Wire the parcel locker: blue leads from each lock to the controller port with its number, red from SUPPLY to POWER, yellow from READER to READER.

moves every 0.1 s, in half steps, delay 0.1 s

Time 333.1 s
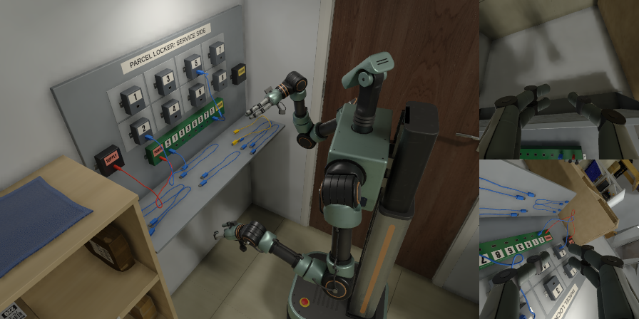C538 R496680552417537458523454414028t500477645i512522647m488522647e566731585 L462771479443559557423486437026t500522645i512478647m488479646e563752408

R508606515499478491500
R506608519495478490500
R508606521493480489500
R512606523490482491500
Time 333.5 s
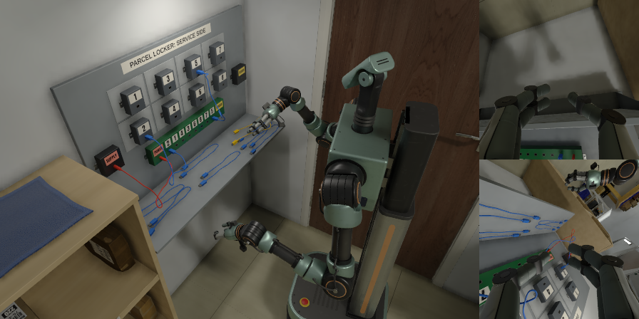C538 R498702556427541445532450420028t500477645i512522647m488522647e591737592 L462771479443559557423486437026t500522645i512478647m488479646e563752408

R512606521489486494500
R512608521490490497500
R503602530497496503500
R488590544504500506500
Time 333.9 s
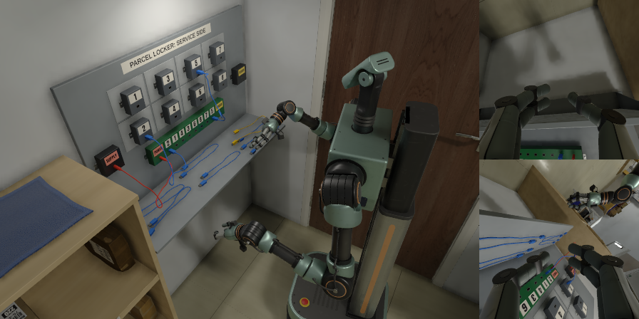C538 R500724560434540436538443427028t500477645i512522647m488522647e607739592 L462771480443559557423486437026t500522645i512478647m488479646e563752408

R473572565513504504500
R461552580518508502500
R460534592521508500500
R460526596522508497500
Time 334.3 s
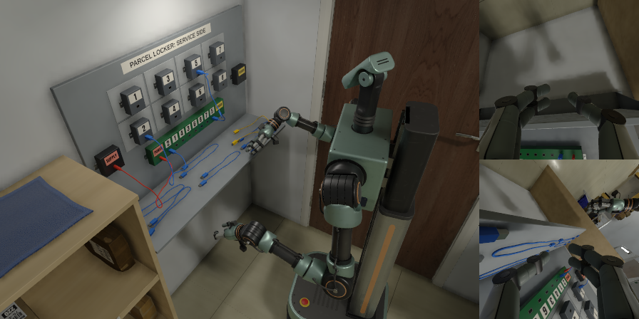C538 R494739574431543442537451421028t500477645i512522647m488522647e608740590 L462771480443559557423486437026t500522645i512478647m488479646e563752408

R464518598521508494500
R466510598519508494500
R471504602519510494500
R474500605519510494500
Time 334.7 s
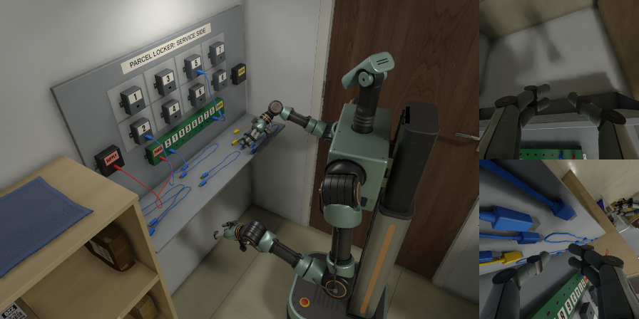C538 R486743595430553452531462413028t500477645i512522647m488522647e599736595 L462771480443559557423486437026t500522645i512478647m488479646e563752408

R478498606516508490500
R482492608514508490500
R487490603514508490500
R492488596511508491500
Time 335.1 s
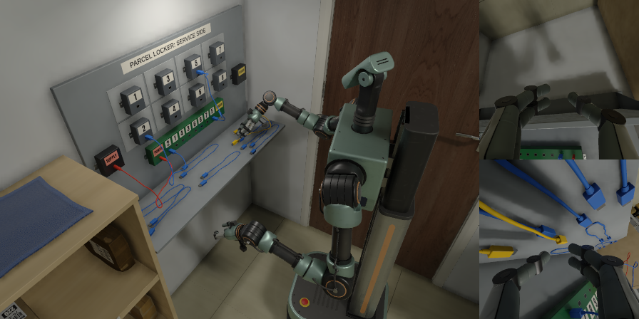C538 R482743618432562461524469408028t500477645i512522647m488522647e589729600 L462771480443559557423486437026t500522645i512478647m488479646e564752408

R495490578507508492500
R498492565505506491500
R497500547504504493500
R498506533504502495500
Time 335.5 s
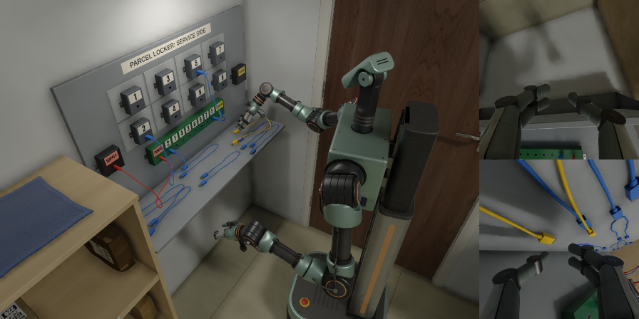C538 R481742634434568467519472406028t500477645i512522647m488522647e580721604 L462771480443559557423486437026t500522645i512478647m488479646e564752408

R496512518
R498508508
R499504502
hold
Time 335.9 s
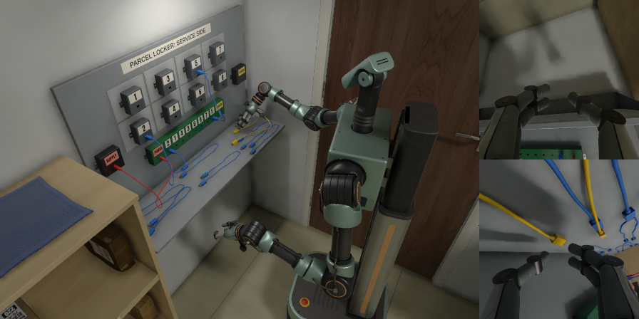C538 R480744637435569468518473405028t500477645i512522647m488522647e576718604 L462771480443559557423486437026t500522645i512478647m488479646e564752408

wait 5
R501498496
hold
hold
hold
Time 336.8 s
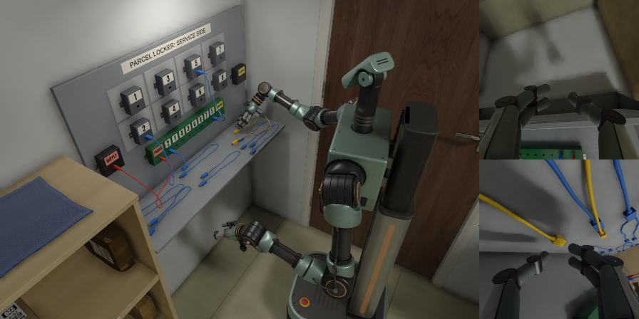C538 R480744637435569468518473405028t500477645i512522647m488522647e577718604 L462771480443559557423486437026t500522645i512478647m488479646e564752408

R496506492500502500500
R491516489500504500500
R488522486500506500500
R487520487
R492522491t500506498i500496499m500496499
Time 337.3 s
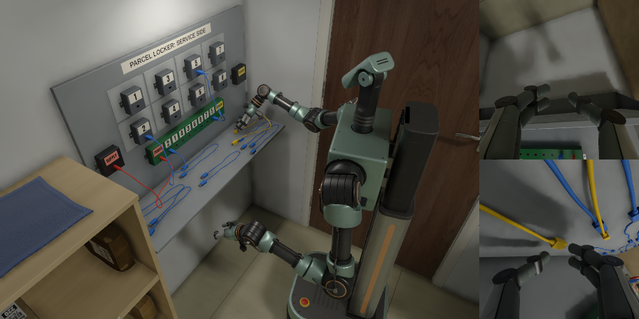C538 R478747636434569470515473405028t500477645i512522647m488522647e576720603 L462771480443559557423486437026t500522645i512478647m488479646e564752408

R497522497t500503500i500497500m500497500
R501516498t500506499i500495499m500495499
R503512497t500516493i500486495m500486495
R501512496499500497500t500528485i500476490m500476490
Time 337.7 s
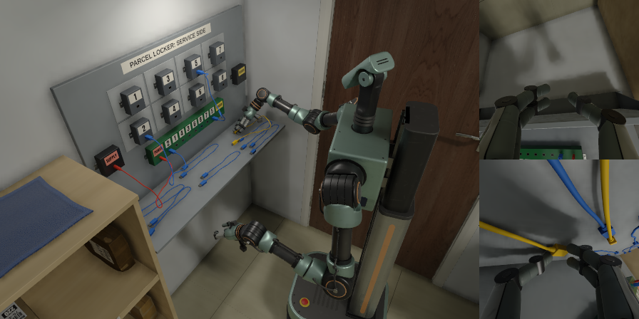C538 R477751636434569471515474405020t500482644i512519646m488519646e576721601 L462770480443559557423486437026t500522645i512478647m488479646e564752408

R501510496t500528484i500476489m500477489
Ri500473488
R503502497t500521489i500471487m500490496
R501492496i500470486
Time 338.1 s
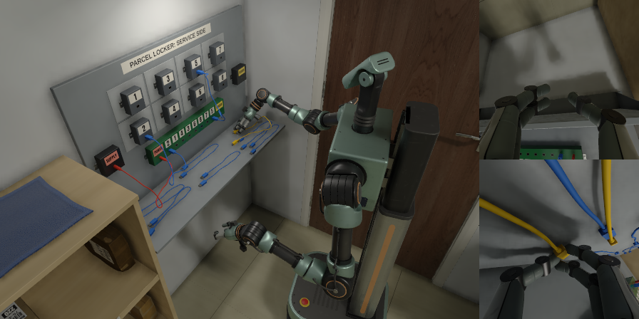C538 R477751635434569470514473405000t500493640i512517645m488500638e575721601 L462771479443559557423486437026t500522645i512478647m488479646e563752408

R504480495i500469485
R506464494t500519490
R508466494t500514494i500472488m500496499
R506480496t500509497i500477491m500500501
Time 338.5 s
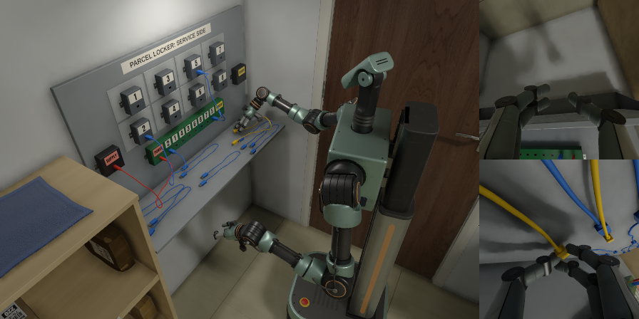C538 R477748635435569470514473405000t500493641i512517646m488499640e576721602 L462771480443559557423486437026t500522645i512478647m488479646e563752408

Rt500504499i500481493m500504502
Rt500506498
Rt500509497i500481493m500501501
hold
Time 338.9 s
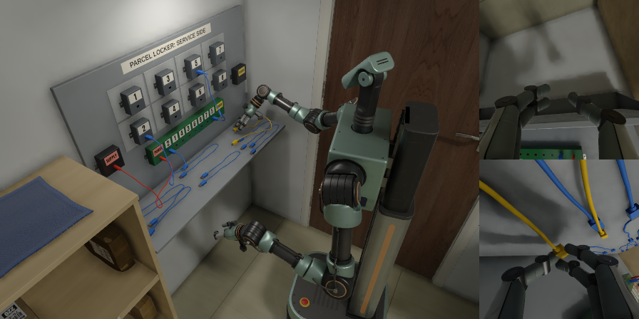C538 R478746634435570470514473405002t500490643i512516647m488502642e577721602 L462771480443559557423486437026t500522645i512478647m488479646e564752408

hold
R509492492504494508500t500511495i500481492m500498499
R515490486506488515500
R520492477510482520500
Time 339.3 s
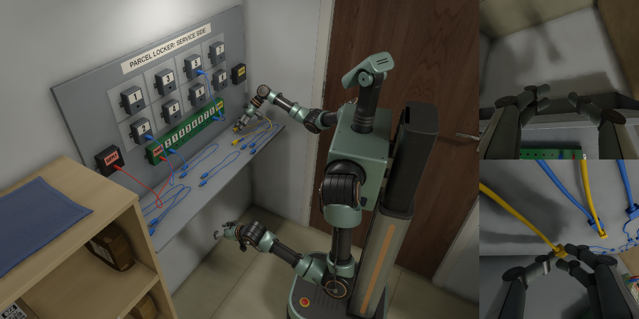C538 R478745634434569470516474405002t500490644i512516647m488502642e578721602 L462771480443559557423486437026t500522645i512478647m488479646e564752408

R518492472511478525500
R516494463513476525500
R516494459513474525500
R516494451515472524500
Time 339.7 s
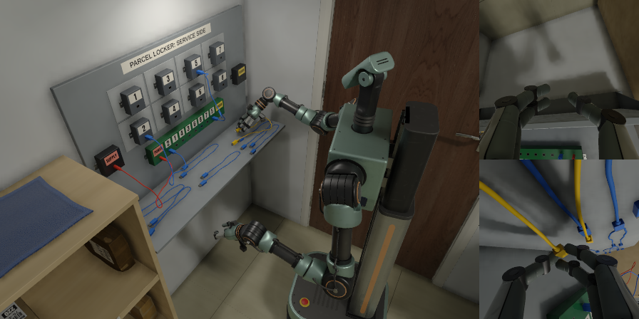C538 R482744629428560465533485407001t500490644i512516647m488501642e586725603 L462771480443559557423486437026t500522645i512478647m488479646e564752408

R516494444516472522500
R515494435517472520500
R517494430515472520500
R517494423515470518500
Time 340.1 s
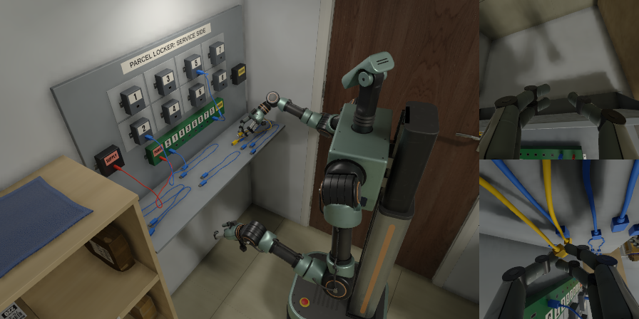C538 R485743617427553457552503415001t500490644i512516647m488501642e594729601 L462771480443559557423486437026t500522645i512478647m488479646e564752408

R520496418516470516500
R520496412516468516500
R523494411517468514500
R525494405519468513500
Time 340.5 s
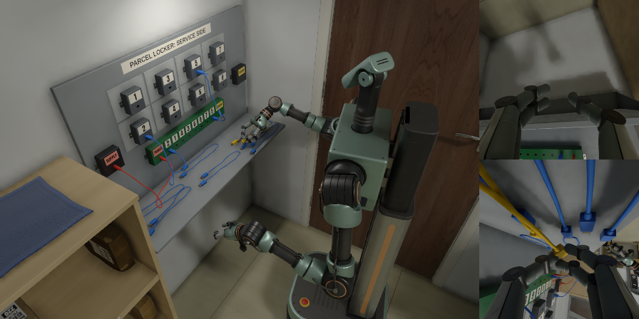C538 R488743601431550448567519428001t500490644i512516647m488501642e598733598 L462771480443559557423486437026t500522645i512478647m488479646e564752408

R530494402522468511500i500480492
R532492403523470507500
R532490407523472506500
R527490425522478505500
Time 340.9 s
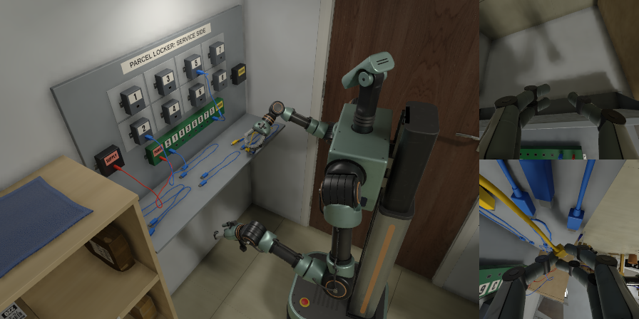C538 R494742581439553441579534449001t500490644i512516647m488501642e600738593 L462771480443559557423486437026t500522645i512478647m488479646e563752408

R522492446517484506500
R513496473
R506498489
hold
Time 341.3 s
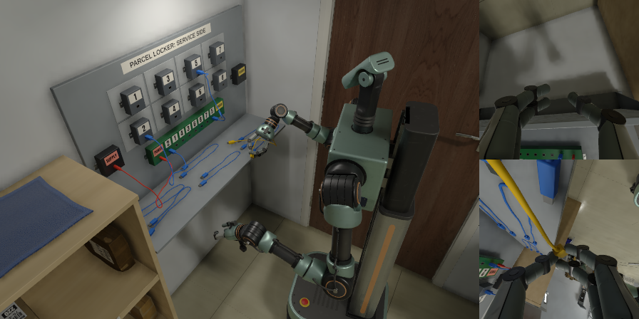C538 R498741569444559441583542463001t500490644i512516647m488501642e600741588 L462771479443559557423486437026t500522645i512478647m488479646e563752408

hold
hold
hold
B498504500
B493515500
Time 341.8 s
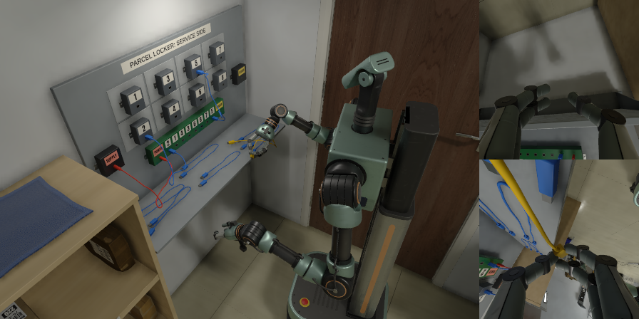C538 R498741569444558441583541462001t500490644i512516647m488501642e600741588 L462771480443559557423486437026t500522645i512478647m488479646e563752408

Rt500510496i500479491 B486530500
B481542500
B479547500
B481542500
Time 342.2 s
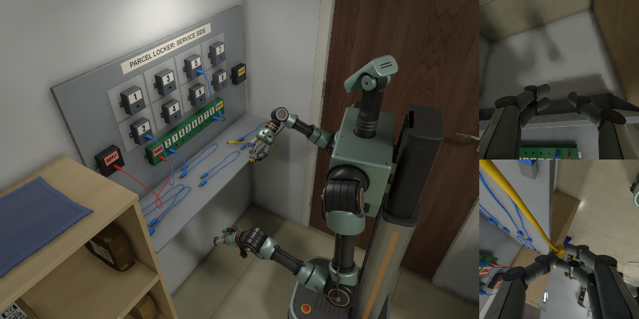C538 R498741559444558441583541462001t500490644i512515647m488501642e601741577 L462771469443559557423486437026t500522645i512478647m488479646e564751396

B486530500
B494513500
hold
hold
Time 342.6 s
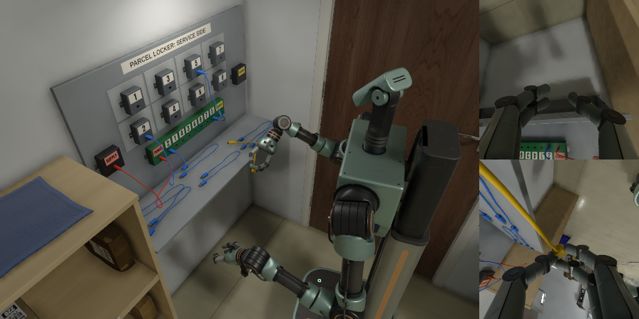C538 R499740542444559441583542463001t500490644i512515647m488501642e601741562 L463771452443559557423487437026t500522645i512478647m488479646e564752382

hold
hold
hold
hold
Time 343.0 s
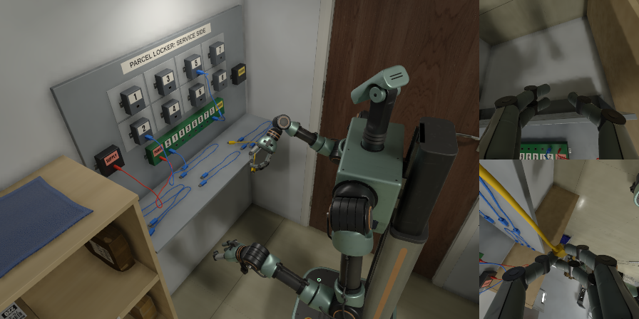C538 R499741545444558441583541462001t500490644i512515647m488501642e601741563 L463771455443559557423486437026t500522645i512478647m488479646e564752383

hold
hold
hold
hold
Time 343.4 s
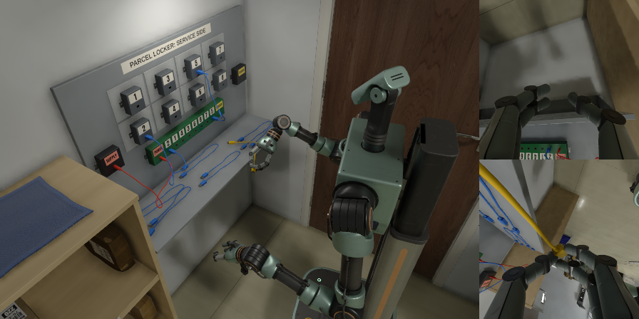C538 R499741544444558441583541462001t500490644i512515647m488501642e601741563 L463771455443559557423486437026t500522645i512478647m488479646e564752383

R507500525502504494500
R512504554504506489500
R519506584504510480500
R522510600506512477500
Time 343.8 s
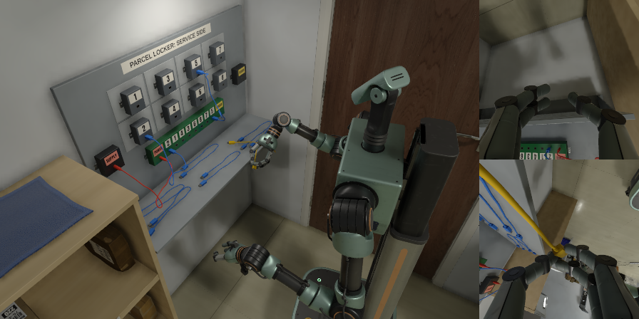C538 R500741551446562444584537461001t500490644i512515647m488501642e602739567 L463771454443559557423486437026t500522645i512478647m488479646e564752383

R523510611506514475500
R521508610508516475500
R521502610506520475500
R520496607506524477500
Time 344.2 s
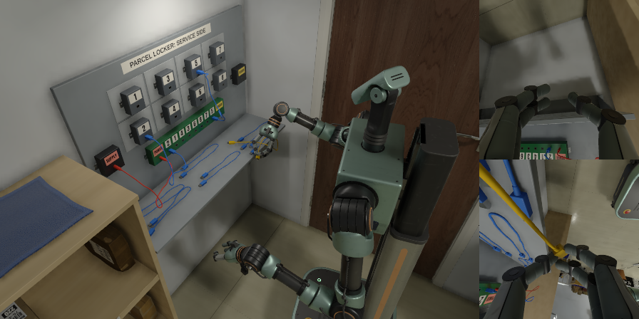C538 R505744574452574452585524453001t500490644i512515647m488501642e603730577 L463771455443559557423486437026t500522645i512478647m488479646e565752383

R518492607506528477500
R517492604505530478500m500498500
R510494594503532478500t500513494i500478489m500497499
R502496578502532480500t500512495i500478490
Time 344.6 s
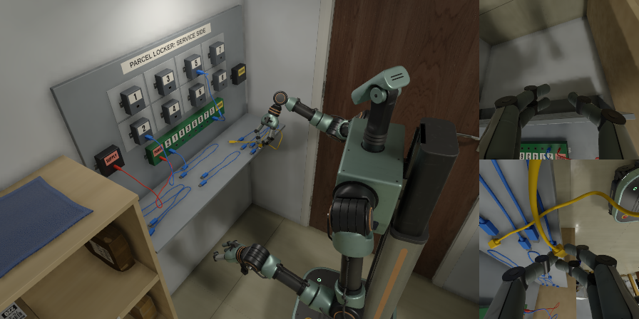C538 R509743597457582462577512437001t500490644i512515647m488501642e600722582 L463771455443559557423486437026t500522645i512478647m488479646e565752383

R496498564502534480500
R494498557502536482500
R490498545501536484500t500513495
R486498537501536484500t500512495m500499500
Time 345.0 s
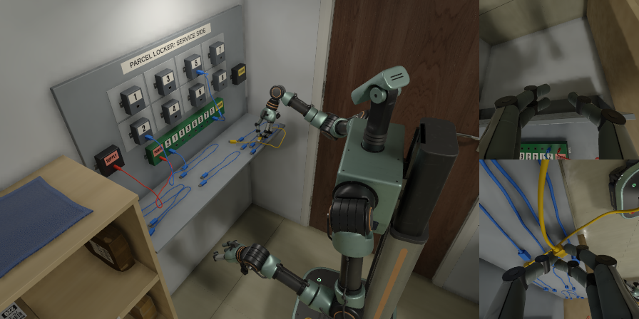C538 R508743610461588472561502421001t500490644i512515647m488500641e593719584 L463771455443559557423486437026t500522645i512478647m488479646e565752383

R484496530501538485500t500511495i500479490
R483492526500538487500
R486490525501538490500
R486488523501538492500
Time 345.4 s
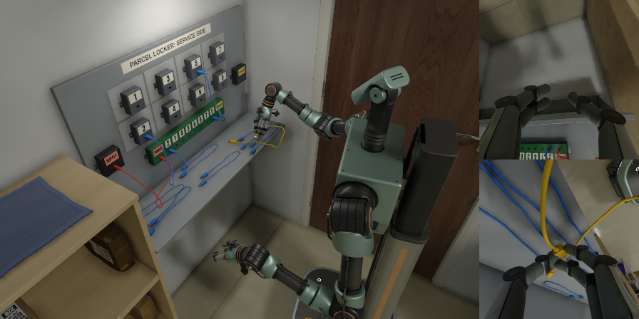C538 R504743617464591482538497408001t500490645i512515647m488500642e586718583 L463771455443559557423486437026t500522645i512478647m488479646e565752383

R493482527501540496500
R499476529500540500500
R505474531499540502500
R505472531501540503500
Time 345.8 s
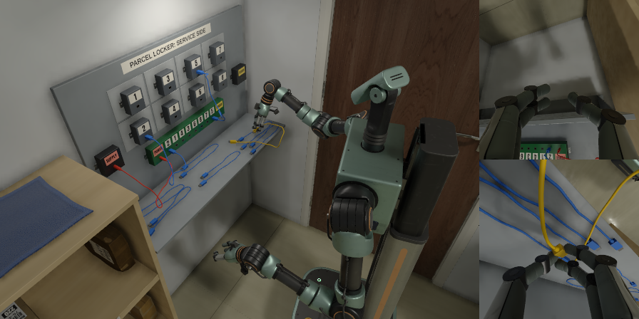C538 R503740623463592492510496401001t500490645i512515647m488500642e583716583 L463771455443559557423486437026t500522645i512478647m488479646e565752383

R508468532501538504500
R512464533500538506500
R516462535499538508500
R517462533499538510500
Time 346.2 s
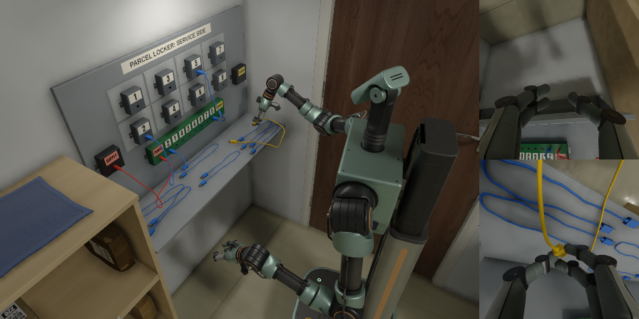C538 R504733631459591503483496402001t500490645i512515647m488500642e585714585 L463771455443559557423486437026t500522645i512478647m488479646e565752383

R519456533498538512500
R519452531498538514500
R520450530497536516500
R520448528495536515500
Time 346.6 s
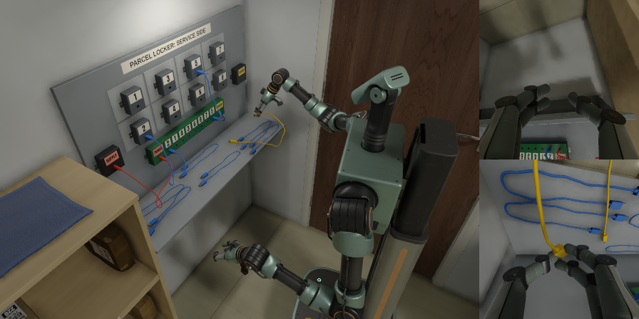C538 R508725638454588514458491410001t500490645i512515647m488500642e591711588 L463771455443559557423486437026t500522645i512478647m488479646e565752383

R522444524494534517500
R520440521496534520500
R521436519496534520500
R518434516493532521500
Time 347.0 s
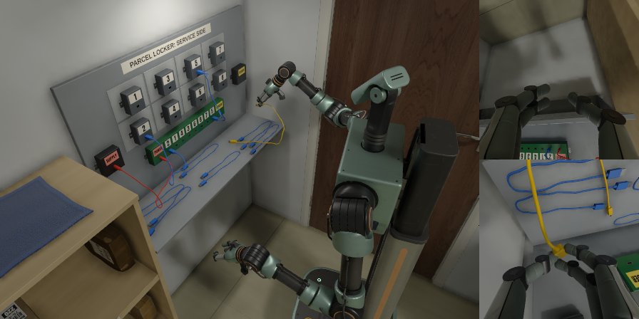C538 R512714644447582523438482423001t500490645i512515647m488500642e598706591 L463771455443559557423486437026t500522645i512478647m488479646e565752383

R515432513493532523500
R514430515493532523500
R507428517493530523500
R496428524493528523500
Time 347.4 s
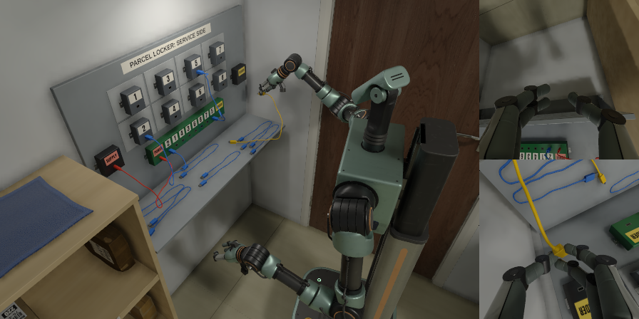C538 R515700648442575532426468440001t500490645i512515647m488500642e604701594 L463771455443559557423486437026t500522645i512478647m488479646e565752383

R474438534494524519500
R456456538496518513500
R450474530t500513494i500478489m500498499
R458488518t500516492i500475488m500496498
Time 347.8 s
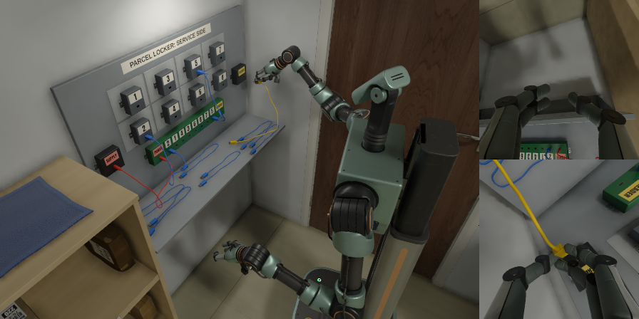C538 R508689656438569538423456454001t500490645i512515647m488500642e594699593 L463771455443559557423486437026t500522645i512478647m488479646e565752383

R469494511501500498500t500520490i500472486m500493496
R475494507t500514493i500476488m500497498
R480496502t500510495i500479490m500501500
R485498501t500510496
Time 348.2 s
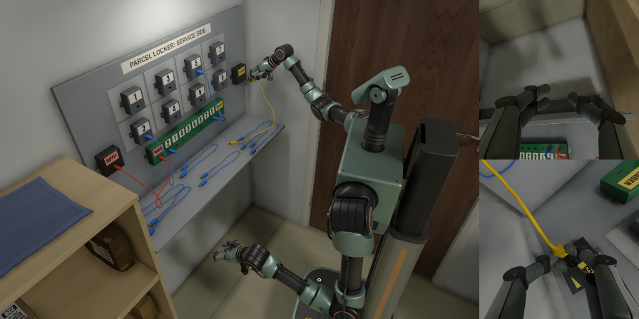C538 R502688658439570538422457454000t500490644i512515647m488498641e582696591 L463771455443559557423486437026t500522645i512478647m488479646e565752383

R492498499
hold
hold
Rt500512495i500479491m500499500
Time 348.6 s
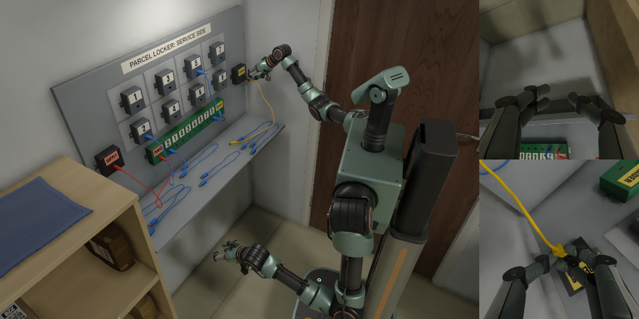C538 R500688659439570538422457454001t500489645i512514646m488500641e579696590 L463771455443559557423486437026t500522645i512478647m488479646e565752383

hold
hold
hold
hold
R493494502501502496500
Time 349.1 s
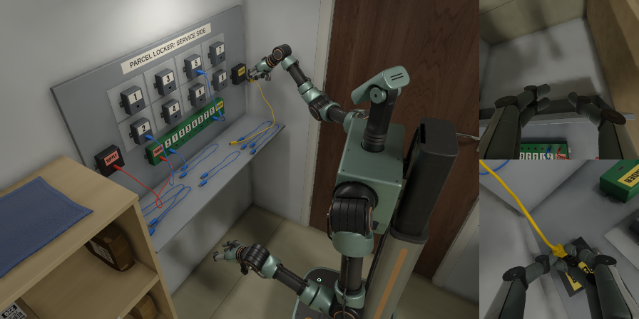C538 R500688659439569538422457454001t500489645i512514647m488499642e579696590 L463771455443559557423486437026t500522645i512478647m488479646e565752383

R485492506505504491500
R477492505506506489500
R479492506505506491500
R489494503504504495500
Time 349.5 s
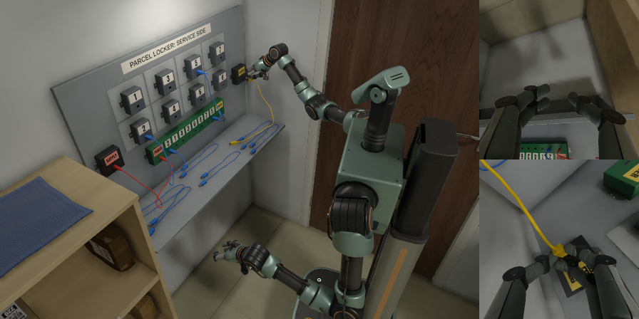C538 R497688660443571541419462455001t500489645i512514647m488499642e573693589 L463771455443559557423486437026t500522645i512478647m488479646e565752383

hold
hold
R503496499
hold
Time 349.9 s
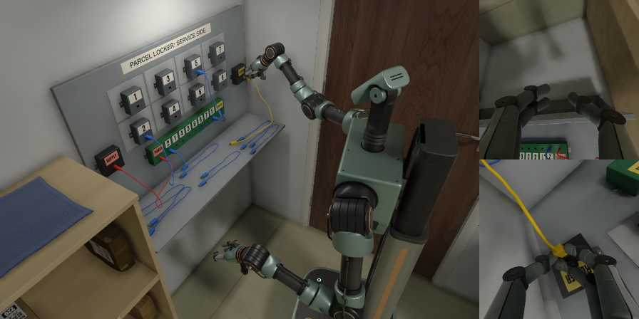C538 R496687661446572543418464456001t500489645i512514647m488499642e570692588 L463771455443559557423486437026t500522645i512478647m488479646e565752383

hold
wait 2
R499496496
R500496494
R499496496
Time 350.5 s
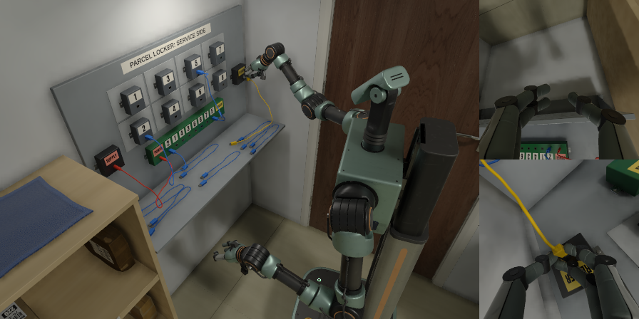C538 R495687661446572543418464456001t500489645i512514647m488499642e570692588 L463771455443559557423486437026t500522645i512478647m488479646e565752383

R499496497
R498496499
R496498501
hold
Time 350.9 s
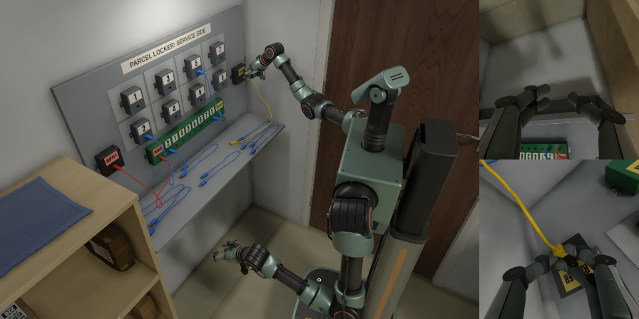C538 R495687661446572543418464456001t500489645i512514647m488499642e570691587 L463771455443559557423486437026t500522645i512478647m488479646e565752383

R498498499
R500498500
R500498500
hold
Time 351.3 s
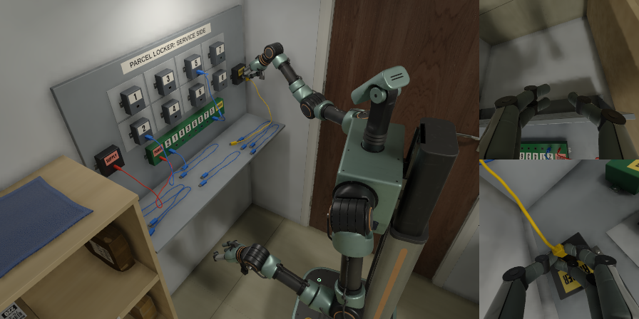C538 R494687661446572543418464456001t500489645i512514647m488499642e569691587 L463771455443559557423486437026t500522645i512478647m488479646e565752383

hold
Rt500515493i500478490m500498499
Rt500518491i500476489m500496498
Rt500522488i500473486m500493496
Rt500525486i500471485m500491495
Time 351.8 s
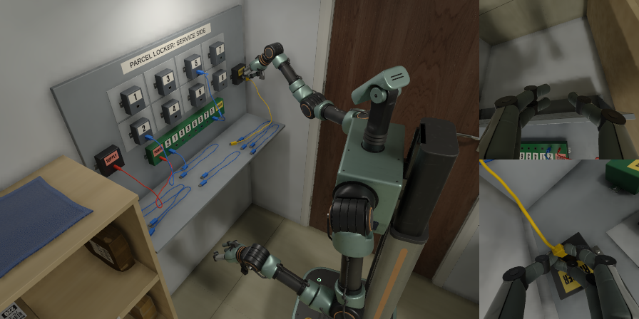C538 R494687661446572543418464456000t500490645i512514647m488498641e569690587 L463771455443559557423486437026t500522645i512478647m488479646e565752383

R498498499t500529482i500467481m500489493
R496498501t500530481i500466480m500488493
R492500504i500465480
R487502506t500529482
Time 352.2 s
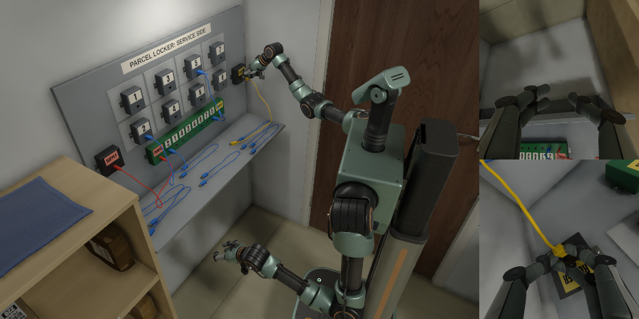C538 R494687661446572543418464456000t500491644i512515647m488495640e568690587 L463770454443559557423486437026t500522645i512478647m488479646e565752383

R485504508
R482508509
R482510511
R479510512t500532479i500469485
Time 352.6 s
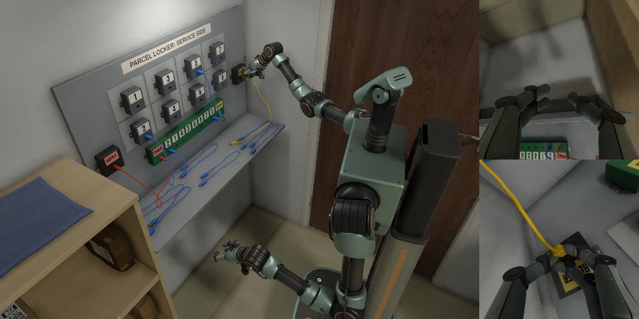C538 R494687662446572542418464455000t500490644i512514646m488495640e567689587 L463770454443559557423486437026t500522645i512478647m488479646e564752383

R477510513
R479512512
hold
Rt500529481i500467483
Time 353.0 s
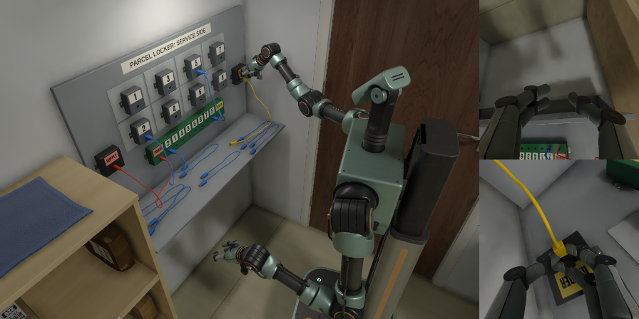C538 R491688663446572542418464456000t500492643i512516647m488495640e566687586 L463771454443559557423486437026t500522645i512478647m488479646e564752383

hold
hold
Ri500466482
hold
